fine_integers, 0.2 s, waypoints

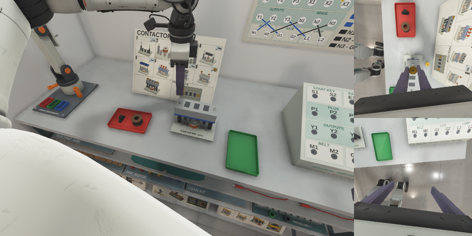R 350 -267 254, 0 0 -100, 0 -100 0, 128. L 515 238 194, 0 0 -100, 91 41 0, 27. Base. Head 29 49. Camera 138 38 531, 57 32 -76, 49 -87 0
34975,-26689,25429,-31414,-6,-2,12800,51465,23767,19419,17032,26387,23,2651,0,0,0,5133,8596

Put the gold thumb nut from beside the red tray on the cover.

34975,-26683,25426,-31413,-4,0,12800,51393,23899,18617,16042,27001,23,0,40,17,12,5118,8595
